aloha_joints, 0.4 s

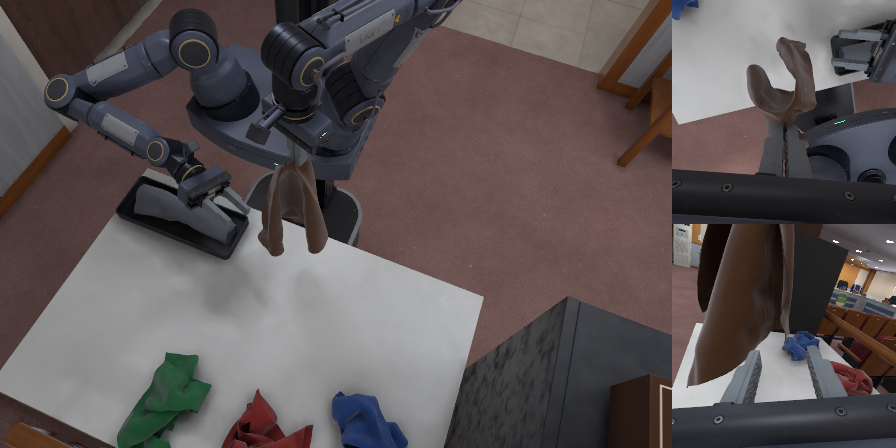R joints 55 93 66 130 13 -10 -146, 394 58 1034, 35 94 -5, 89 -31 35, 45. L joints -42 0 -17 95 -19 93 5, 345 189 1252, 0 1 -100, -34 -94 -1, 2. Torso joints 588. Base. Camera 799 403 1940, -45 -13 -88, -36 93 5
[-0.732, -0.003, -0.305, 1.659, -0.327, 1.629, 0.080, 0.02, 0.966, 1.623, 1.148, 2.265, 0.230, -0.181, -2.553, 0.41, 0.588, 0.000, 0.000, 0.000]

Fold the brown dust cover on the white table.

[-0.733, -0.004, -0.305, 1.659, -0.328, 1.630, 0.081, 0.00, 0.821, 1.710, 1.161, 2.172, 0.197, -0.255, -2.535, 0.34, 0.588, 0.000, 0.000, 0.000]
